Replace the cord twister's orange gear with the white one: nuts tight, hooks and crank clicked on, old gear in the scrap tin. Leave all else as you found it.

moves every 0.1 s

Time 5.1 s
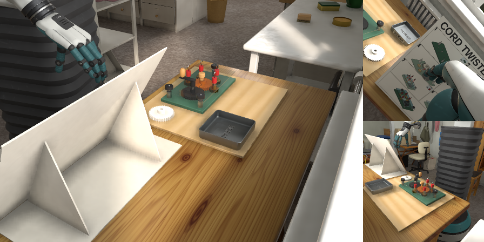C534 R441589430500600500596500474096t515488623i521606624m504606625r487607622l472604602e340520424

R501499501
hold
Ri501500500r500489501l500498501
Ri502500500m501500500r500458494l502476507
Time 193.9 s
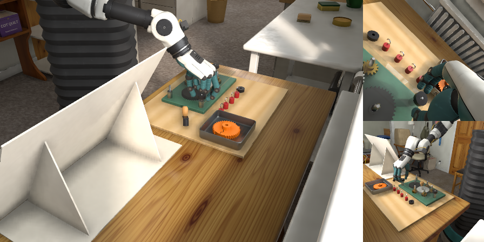C534 R516623465500600500594500465033t515523624i524570625m507571625r490540566l479539559e419554498

hold
Rt500504500i500496500m500496500
R499499500500501500500
R499499500500504500500t500504500i500496500m500496500
R500498501500508500500t500504500i500496500m500496500
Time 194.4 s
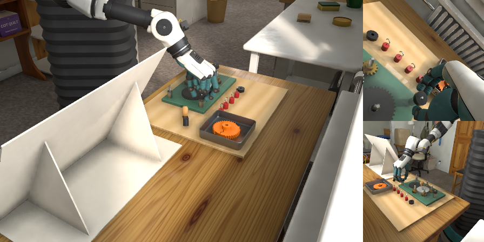C534 R515624465500600500593500463025t515527624i524567625m507567625r490540566l479539559e419554498

R500498502500520500500i500496500m500496500
R500498502500534500500t500501500i499500500m500499500
R500499502500545500500t502520493i498491497m499491496r500500499l500500499
R501499501499551501500t505539481i497481493m499481491r500500497l500500497
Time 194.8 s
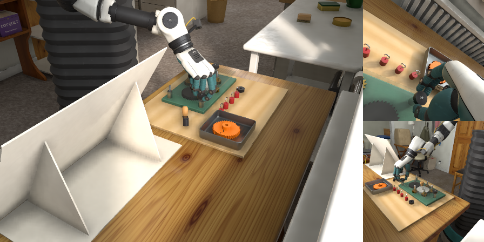C534 R516623465500600501571500430019t515531624i524564625m506565625r490540566l479539559e421560505

R501499501499554501500t507546473i497476489m498476487
R501498501499555501500t506543475i496478490m498477488r500500497l501500497
R501498501500555500500t506542476i495479491r500500497
R501498501500553501500t507537481i495484494m493480491l501501498
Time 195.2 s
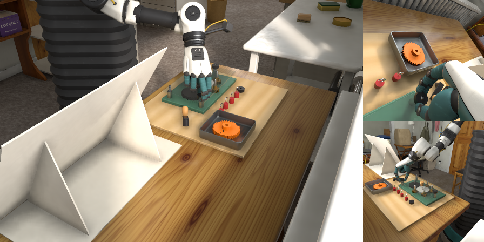C534 R516624465501600501504501400016t512532623i524561624m512564624r490540562l479539556e439565518

R499498501499547501500t509530487i497488496m494483493r500500497l500501498
R499497501499539501500t510523491i497493498m495486495l500500498
R498497501500525500500t508515496i499495499m498490497r500501497l500500498
R498498501500511500500t504507499i500498500m499495499r500501497l500501498
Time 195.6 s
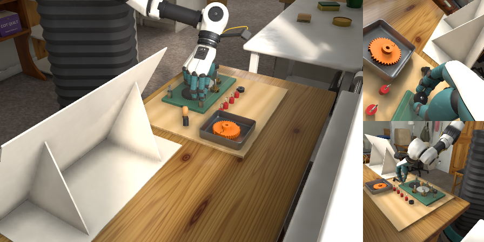C534 R516623465500600500451500413017t516532624i524563625m506564625r490540559l479540553e456560523

R499498501t502503499i499499499m500497499l500501498
Ri499499499r500501499l500501499
Rt501505499r500502500
Rt500504499i500498500m500497499r500501500
Rt500501500i500499500m500499500r500499500
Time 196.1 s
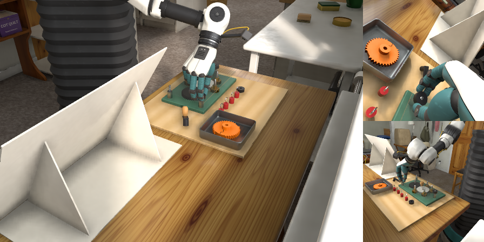C534 R516623465500600500450500414019t516530624i524564625m506565625r490542557l478541551e457559523

R499498501500497500500t500498500i500501500m500502500
R499498501500492500500t500496500i500504500m500504500
R499498501500482500500t500493500i500506500m500506500r500500501l500499501
R499498501500469500500i500506500r500499502l500500503
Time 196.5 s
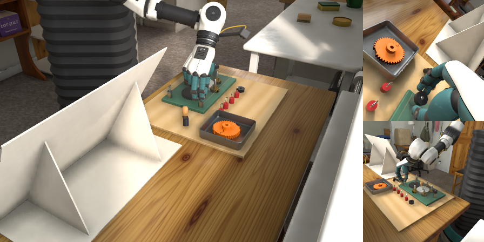C534 R516623465500600500465500406030t516525624i524569625m507570625r490541557l478541552e453561522

R498498500500457500500t499497500i500503500m500502500r500499506l500499503
R498498500500449500500r500500504l501498504
R498498501500445499500r500500503l501499505
R499498501501446499500r500500502l501499504
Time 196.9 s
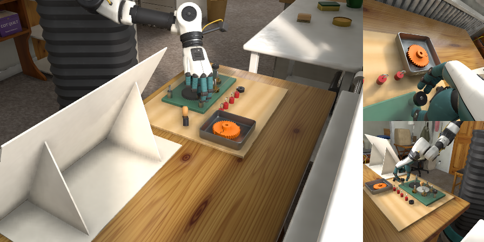C534 R516624465499600500534500406033t515523624i524571625m507571625r490540562l479539557e433565515

R499498501500449499500r500500502l500500502
R500497501500456499500r500500502l500500501
R500498501500467499500r500500502l500500501
R501497500501482499500
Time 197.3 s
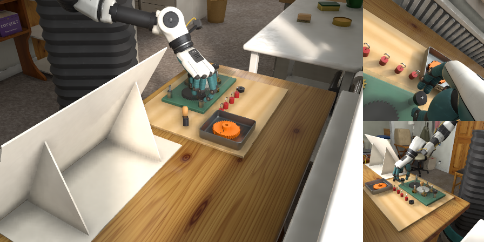C534 R516623465500600499578500438033t515523624i524571625m507571625r490540565l479539559e421560504

Rr500501501
R500498501500499500500
hold
hold
R500499500500501500500t500503500i500497500m500496500
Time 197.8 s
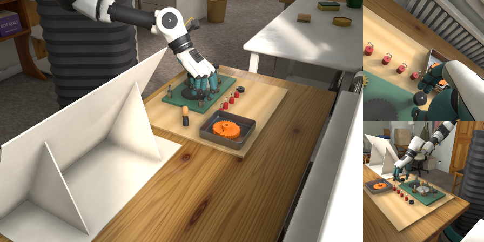C534 R516623465500600500580500440033t515523624i524571625m507571625r491541566l479539560e420559503

Rt500504500i500496500m500495500
R500498501500504500500t500504500i500496500m500495500
R500498501500508500500t500503500i500496500m500495500
R500498502500520500500t500503500i500496500
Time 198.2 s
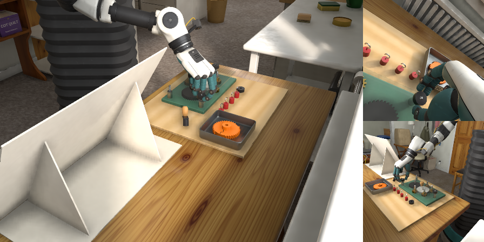C534 R516623465500600500576500435024t515527624i524566625m507566626r491541566l479539560e420559504

R500499501500532500500t500503500m500499499
R501499502500541500500t500504499m500497498
R500499502500545500500t502518494i498491497m499490496r499500498l500500498
R501499501500545500500t504532486i497484494m499484493r499500497
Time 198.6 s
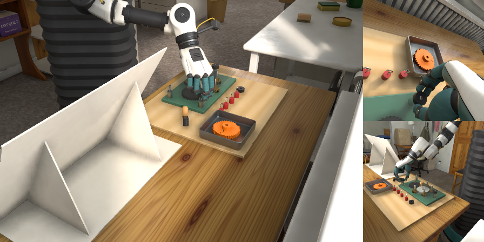C534 R516623465500600501535500406019t514530624i524564625m506564625r490541565l479539559e430564513

R501498501500543501500t507536482i497482492m499481491l501500497
R501498501499538501500t507536483i498481493m499481491r500500497l501501497
R501498501499530501500t509534484m499481492r500500497
R500497501500518500500t510531486i497485494m499483492l501501498
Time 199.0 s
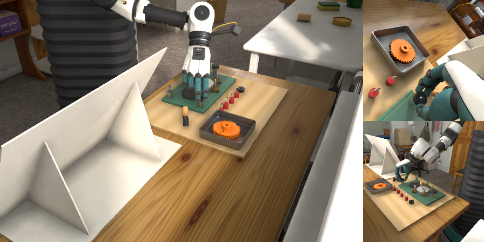C534 R516624465500600500483500401015t510532623i525561624m507563625r490540561l479540555e445564520

Rt511526490i497489496m498486494r500501497l500500498
R500498501500502500500t511518494i497493498m498489496l500500498
Rt511513496i498495498m498492497r500501497l500500498
Rt511509498i499497499m500494498l500501498
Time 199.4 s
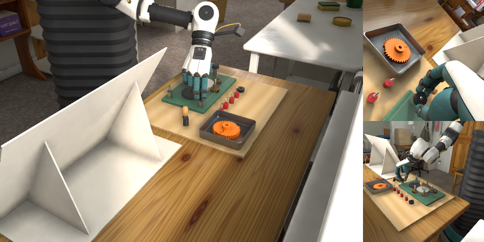C534 R516623465500600500477500403017t511531623i524563625m506563625r490541558l479540553e447564521

R500498501500500500500t508506499i499497499m499495498r500501498
R500498501500507500500t508508498m500494498l500501499
R499499501500519500500t503513496i499494498m500491497
R499498502500526500500t502521493i499490497m500487495r500501500
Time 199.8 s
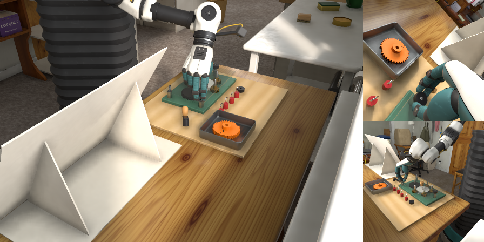C534 R516623465500600500467500406018t518531624i523562625m506564625r490542556l478541551e451562522

R499498502500526500500t502526490i498489496m499485493
R499498502500520500500m498483493
Rt505524491i498491497m498484493r500501499
Rt506522492i499492497
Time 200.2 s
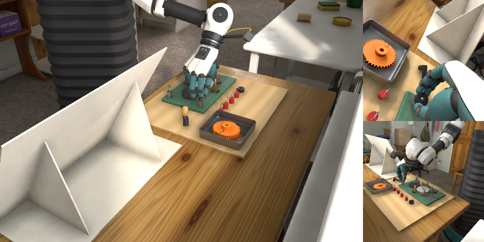C534 R517623465500600500443500418016t514532623i523561624m505564626r490543556l478541551e460558523

Rt506520493i499493498m500485494
Rt505518494i498494498m500487495
Rt503513497i499496499m500491497
Rt501504499i500498499m500497499
R498498502500499500500t500499500i500501500m500501500
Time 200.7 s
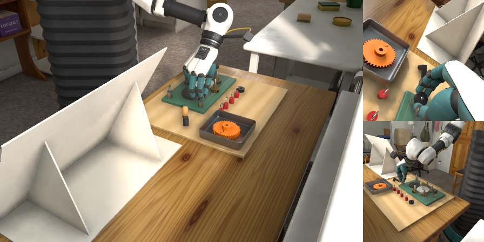C534 R516623465500600500443500418017t515531624i524562625m505564626r490543556l478541551e460558523

R498499501500494500500t500497500i500503500m500503500
R498499501500487500500t500495500i500504500m500504500
R498499501500473500500t500493500i499507500m500506499r500498503l500499501
R499498501500461500500i499507500m501504499r500499503l501498505
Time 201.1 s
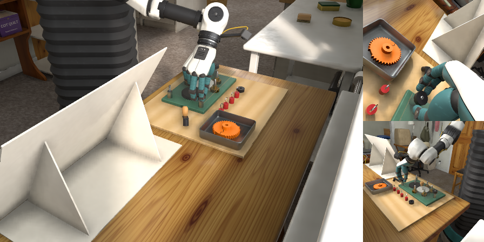C534 R516624465500600500459500409027t515526624i524567625m505569626r490543556l478541551e454561522

R498498500500453500500i499504500r500498506l500499504
R498497500500449500500m501500500r500499503l500499503
R498498501500448499500l500500502
R499498501500448499500r500500502
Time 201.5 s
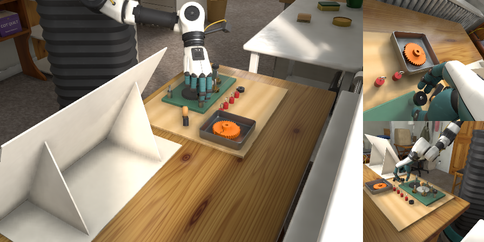C534 R516624465499600500526500403033t515523624i523571625m506571625r490541561l478539556e433565515

R500498501500455499500t500500501i500500501l501500502
R500497500500464499500
R500498500501479499500r500500502l500500502
R500498501501491499500l500500502
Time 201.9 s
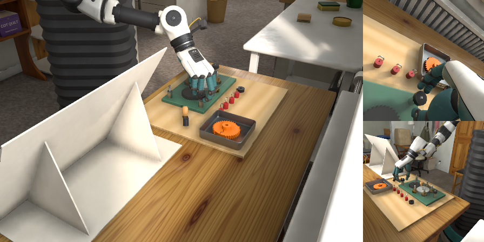C534 R516623465500600500569500428034t515523625i523571626m506571625r490541564l479539558e422561505

Rr500500502
hold
R501498500r500499501
Rt500506500i500494500m500495500
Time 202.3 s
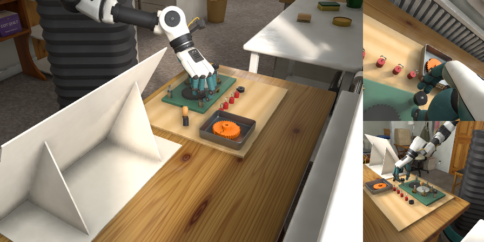C534 R516623465500600500571500429033t515523625i523571626m506571625r490541566l478539560e421560505

R500498500500501500500
R500499501499503501500t500506500i500493500m500495500
R500499501499505500500t500501500i500498500m500499500
R500499501500514500500t501514496i499493498m500494498r500500499l500500499
